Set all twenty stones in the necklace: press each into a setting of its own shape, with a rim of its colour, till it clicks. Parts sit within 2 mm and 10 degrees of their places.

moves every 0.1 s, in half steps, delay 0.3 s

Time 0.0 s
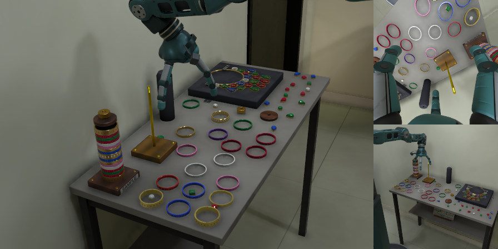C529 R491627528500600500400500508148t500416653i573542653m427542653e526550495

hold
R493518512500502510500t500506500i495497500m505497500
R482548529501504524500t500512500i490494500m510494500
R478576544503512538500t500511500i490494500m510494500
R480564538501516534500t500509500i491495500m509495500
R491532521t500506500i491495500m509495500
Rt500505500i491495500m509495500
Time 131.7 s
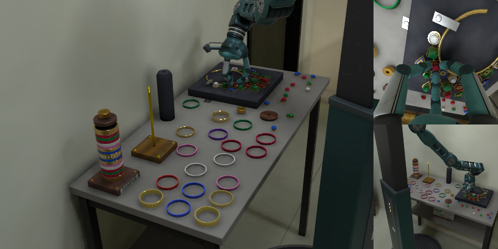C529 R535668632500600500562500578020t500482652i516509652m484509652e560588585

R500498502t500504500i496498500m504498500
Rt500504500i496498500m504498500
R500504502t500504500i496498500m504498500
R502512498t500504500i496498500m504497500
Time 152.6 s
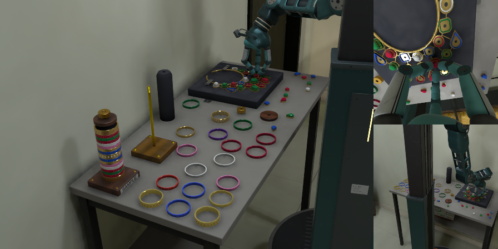C529 R557666647500600500596500530010t500487652i511507652m488507652e616593603

R502510499t500504500i496498500m505497500
R503518498t500504500i496497500m505497500
R505520497t500505500i498499499m501499499
R507528495t500505497i492495495m509495495
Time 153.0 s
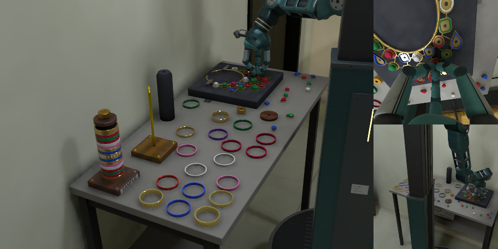C529 R557667647500600500596500530001t500491652i508504653m492504653e616593604

R507534495
R507536495
R507536495
hold
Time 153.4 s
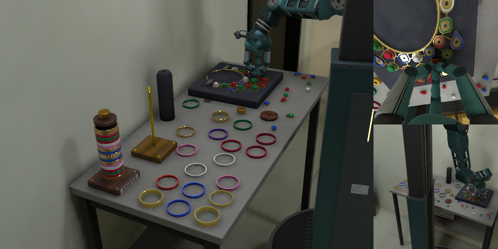C529 R557667646499600501596501529001t500492652i508504653m492504653e616592604

hold
R503508498t500503498i494496496m507496496
R503484498t500495500i502501499m499501499
R513472484499502498500t500487500i511506500m488507500
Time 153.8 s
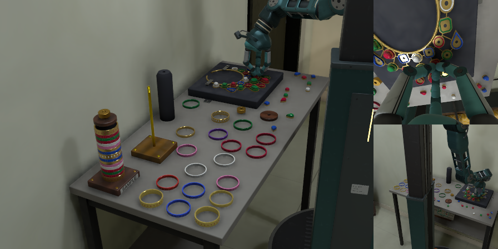C529 R557667646499600501596501529001t500492652i508504652m492505652e616593604

R531470464500506500500t500484501i514508501m485509501
R557482434500508500500m488507501
R571492417500508500500
R577504411500508500500
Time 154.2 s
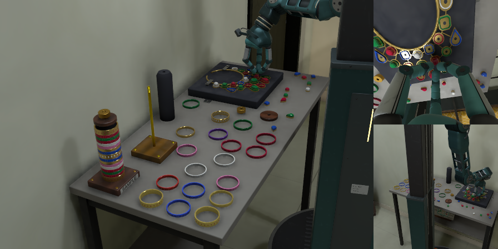C529 R560663643500600500596500528020t500480652i515509652m485509652e620595599

R570516418500508500500
R550532442499508498500
R528542466499506498500
R511530485
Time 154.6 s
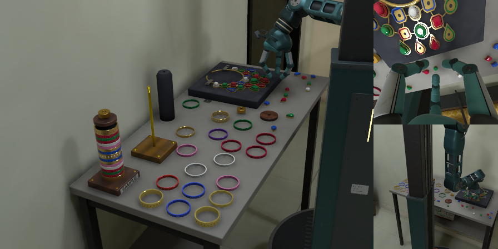C529 R576664625500600500598500522033t500475653i521512653m479512653e636596580

R504512495
hold
hold
hold
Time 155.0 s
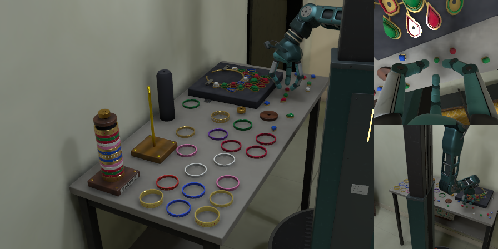C529 R579669621500600500598500519033t500475653i521512653m479512653e640596577

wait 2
R499518503t500505500i495497500m504497500
R501534504
R501538504t500505500i495497500m505497500
R499532503t500505500i495497500m505497500
R500524500t500505500i495497500m505497500
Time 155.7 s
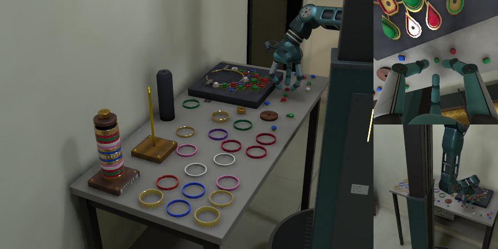C529 R579672621500600500598500519028t500477653i519511653m480511653e639596578

R500514500t500505500i495497500m505497500
R500508500t500505500i495497500m505497500
Rt500501499i498499499m502499499
Rt500504498i494497497m506497497
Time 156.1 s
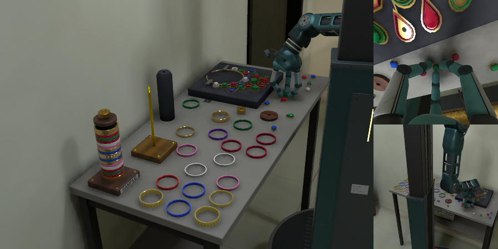C529 R579678621500600500598500519015t500484653i513508653m486508653e637596579

R501506497500500500500t500507496i491495494m509495494
Ri491495495m509495495
hold
R502502499
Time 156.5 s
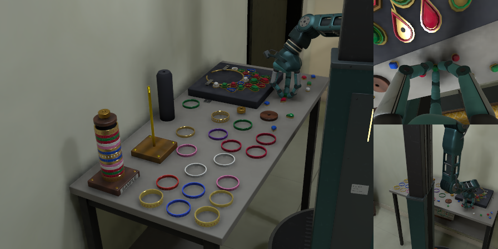C529 R579678622500600500598500519012t500485652i512507653m487507653e637596579

hold
R502496499
R502468499
R498436504
R486426522
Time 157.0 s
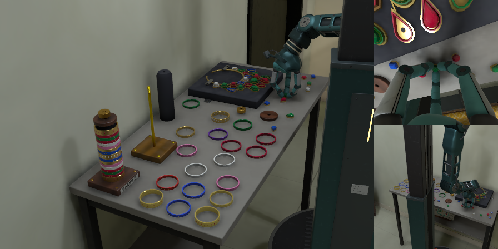C529 R579678622500600500598500519011t500486652i511507652m488507652e638596579

R472436541
R460460562
R451484573499502498500
R447498578
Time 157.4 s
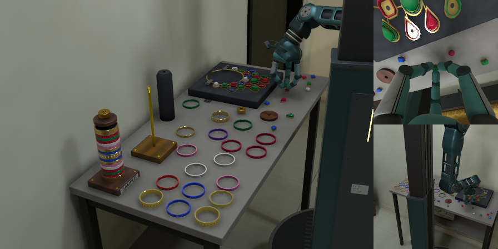C529 R578668623500600500598500519011t500486652i511507652m488507652e638596578

R449500577
R451500577501500502500
R452498575
R460500562
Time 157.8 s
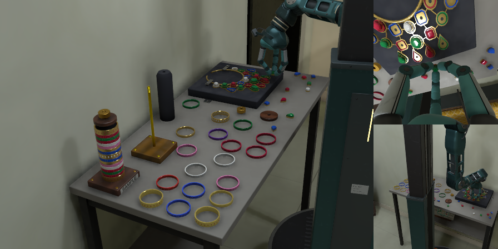C529 R569663637501600500598499518011t500486652i511507652m488507652e628596590

R472502544500498500500
R486502522
R495500506
hold
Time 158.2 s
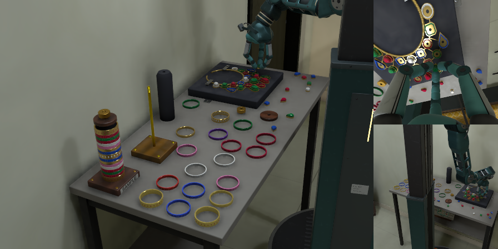C529 R559663653500600500598500518011t500486652i511507652m488507652e616592605

hold
hold
hold
R501516502
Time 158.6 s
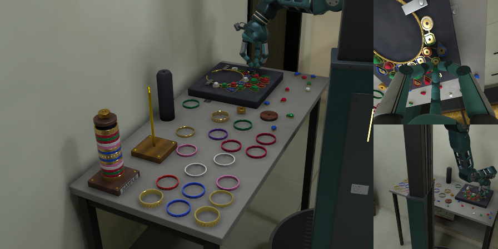C529 R557663656500600500598500519011t500486652i511507652m488507652e614591608

R501528502
R503528501
R500522500
R500516500
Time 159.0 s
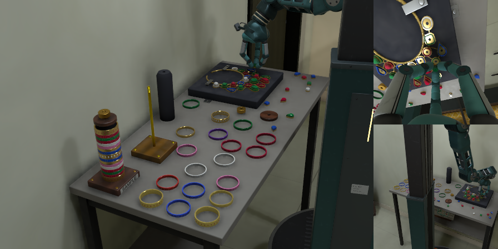C529 R557665656500600500598500519011t500486652i511507652m488507652e613591609

R500512500
hold
hold
Rt500504498i494496497m506496497
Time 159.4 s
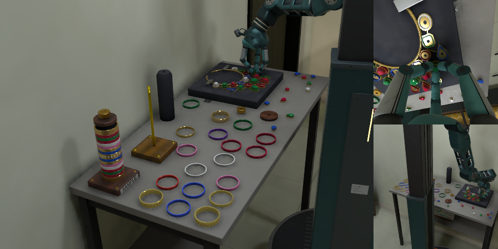C529 R557669656500600500598500519011t500486652i511507652m488507652e613590610

R500502500500498500500t500502499i498499499m502499499
Rt500499500i501500500m499500500
Rt500499500i501501500m499501500
R500502500t500498500i502501500m499501500
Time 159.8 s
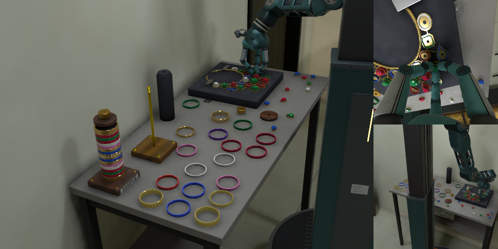C529 R557670656500600500598500520012t500485652i512507652m487507652e613590610

Rt500498500m498501500
R500494500
R500490500
R500492500i502501500
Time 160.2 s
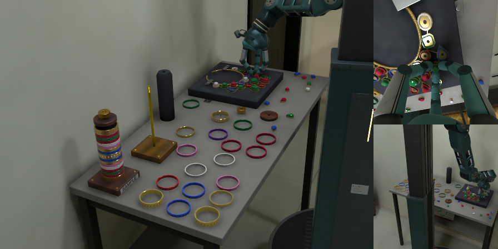C529 R557670656500600500598500520016t500483652i514508652m486508652e613590610

hold
hold
Rt500499500
hold
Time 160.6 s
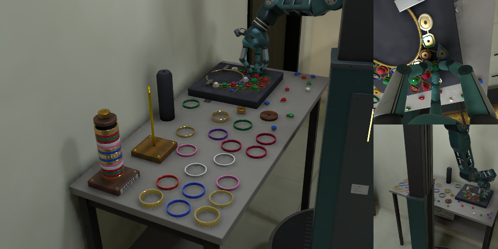C529 R557669656500600500598500520019t500482652i515509652m484509652e613590610

hold
R500490500t500505500i496498500m504498500
R502480499t500505500
Rt500505500i496497500m504498500
Rt500505500i495497500m504498500
R500502500t500505500i495497500m504498500
